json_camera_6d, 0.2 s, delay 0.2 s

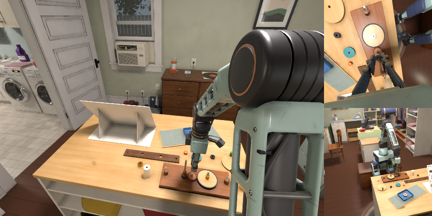R 144 256 674, -1 86 51, -17 50 -85, 21. Base. Camera 684, 0 -85 -52
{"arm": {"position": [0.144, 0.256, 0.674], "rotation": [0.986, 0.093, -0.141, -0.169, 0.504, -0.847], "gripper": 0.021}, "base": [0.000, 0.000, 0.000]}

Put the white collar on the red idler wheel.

{"arm": {"position": [0.144, 0.275, 0.686], "rotation": [0.986, 0.093, -0.141, -0.168, 0.504, -0.847], "gripper": 0.012}, "base": [0.000, 0.000, 0.000]}
